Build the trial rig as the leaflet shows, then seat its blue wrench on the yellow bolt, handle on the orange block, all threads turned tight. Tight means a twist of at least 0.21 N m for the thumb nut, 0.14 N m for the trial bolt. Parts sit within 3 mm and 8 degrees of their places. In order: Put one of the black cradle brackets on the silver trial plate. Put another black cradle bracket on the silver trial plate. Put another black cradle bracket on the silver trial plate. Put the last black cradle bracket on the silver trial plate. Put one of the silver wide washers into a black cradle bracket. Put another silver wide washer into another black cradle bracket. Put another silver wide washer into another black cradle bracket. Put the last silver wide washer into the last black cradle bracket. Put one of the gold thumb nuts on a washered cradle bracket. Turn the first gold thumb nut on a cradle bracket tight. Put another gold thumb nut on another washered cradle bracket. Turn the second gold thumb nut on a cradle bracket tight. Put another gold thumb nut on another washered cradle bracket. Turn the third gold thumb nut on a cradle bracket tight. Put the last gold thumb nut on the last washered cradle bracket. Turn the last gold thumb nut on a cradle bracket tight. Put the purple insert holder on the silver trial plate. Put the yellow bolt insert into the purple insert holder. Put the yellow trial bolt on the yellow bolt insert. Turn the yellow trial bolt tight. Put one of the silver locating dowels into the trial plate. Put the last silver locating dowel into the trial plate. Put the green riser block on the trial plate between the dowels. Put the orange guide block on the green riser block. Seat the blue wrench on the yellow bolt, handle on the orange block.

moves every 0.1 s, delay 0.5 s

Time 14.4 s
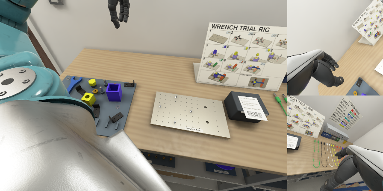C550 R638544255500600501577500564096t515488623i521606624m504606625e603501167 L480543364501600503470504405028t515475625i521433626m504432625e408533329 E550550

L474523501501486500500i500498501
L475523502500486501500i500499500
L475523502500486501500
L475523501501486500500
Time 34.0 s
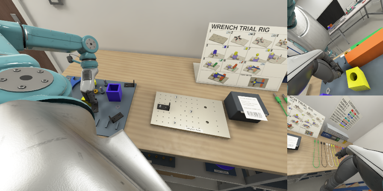C550 R638544255500600501577500564096t515488623i521606624m504606625e603501167 L446607339501600490488510599000t516461624i520446625m504448625e402533323 E550550

L562500492500509500500
L562500493500509499500
L562500493500509499500
L562501492500509499500
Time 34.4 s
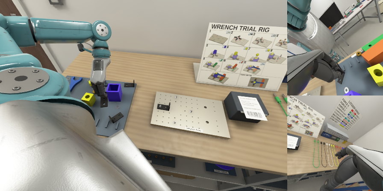C550 R638544255500600501577500564096t515488623i521606624m504606625e603501167 L466599336500600490498510600000t516461624i520446625m504448625e411537332 E550550

L562500492500509499500e564508518
L562500492500509499500
L561500492500509499500
L560505492500509499500
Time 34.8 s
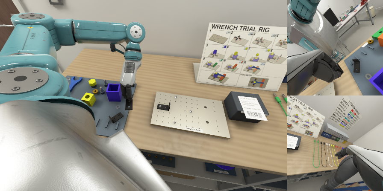C550 R638544255500600501577500564096t515488623i521606624m504606625e603501167 L493599333498599490512510599000t516461624i520446625m504448625e433544346 E550550

L556511493500508499500
L537525495500505500500
L517537498501502500500
L504535500
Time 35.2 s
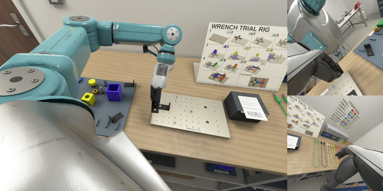C550 R638544255500600501577500564096t515488623i521606624m504606625e603501167 L519599329497599490525511596000t516461624i520446625m504448625e461547352 E550550

L500524501e502507498
L499512501
hold
hold
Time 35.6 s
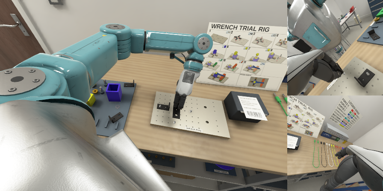C550 R638544255500600501577500564096t515488623i521606624m504606625e603501167 L535608327495599490533511594000t516461624i520446625m504448625e481553348 E550550

hold
hold
hold
hold
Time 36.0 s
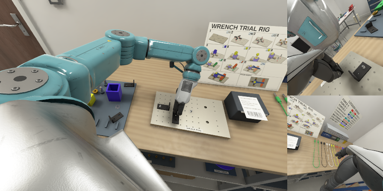C550 R638543255500600501577500564096t515488623i521606624m504606625e603501167 L536615327496599491533510594000t516461624i520446625m504448625e481555348 E550550

L500504500499500498500
L499507500499500497500
L499508500
L500507500
L501507500
L500507500
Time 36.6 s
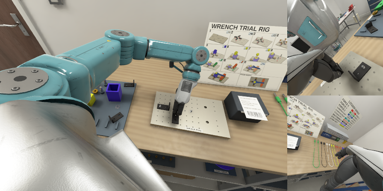C550 R638543255500600501577500564096t515488623i521606624m504606625e603501167 L536615327497600491533510594000t516461624i520446625m504448625e481555348 E550550

hold
hold
L500501500
hold
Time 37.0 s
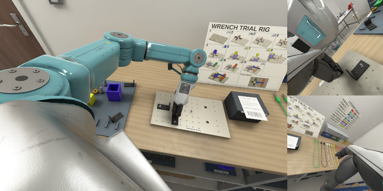C550 R638543255500600501577500564096t515488623i521606624m504606625e603501167 L536618327499599490533510594000t516461624i520446625m504448625e481557347 E550550

hold
Lt501493498i500504499m500503499
Lt500499500i500501500m500501500
Lt500501500i500499500m500499500
Lt500501500i500498500m500498500
Lt500502500i500498500m500497500
Lt500503500i500497500m500497500
Lt500506500i500494500m500492500
hold
Lt500503500
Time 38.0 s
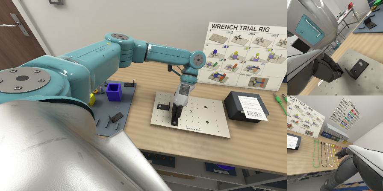C550 R638543255500600501577500564096t515488623i521606624m504606625e603501167 L536619327499599490533510594002t516463624i521445625m504447626e481558347 E550550

hold
hold
L500499500
hold
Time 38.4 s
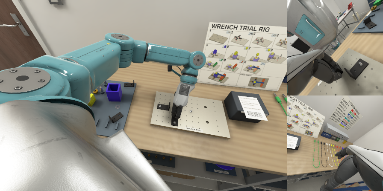C550 R638543255500600501577500564096t515488623i521606624m504606625e603501167 L535620327499599490533510594011t515467624i521440625m504441625e481558347 E550550

L500499500
L500499500
hold
hold
hold
